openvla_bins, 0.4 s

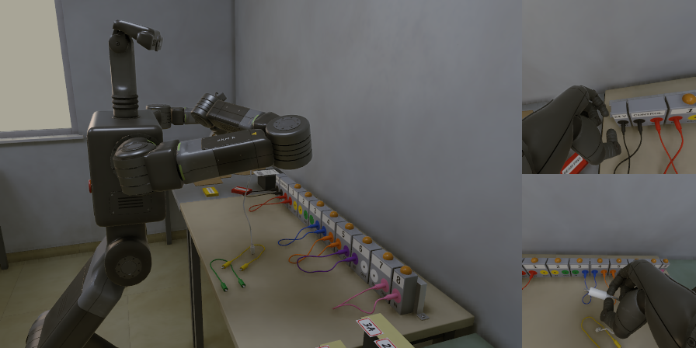R -29 -40 1227, 4 70 71, 100 3 -8, 0, tips 17 37 106, 19 53 108, 6 45 63, -10 43 56, -22 41 51. L 17 -68 1742, 19 98 5, -78 18 -60, 12, tips 17 -28 107, 18 -66 107, 6 -44 74, -10 -40 66, -21 -39 60. Base. Camera 652, 1 -95 -30

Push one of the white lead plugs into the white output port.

184 151 146 128 155 148 0 128 126 129 127 129 129 128 128 128 128 128 128 128 128 128 128 128 129 128 128 128 32 128 128 128 128 128 128 128 128 128 128 128 128 128 128 128 128 128 128
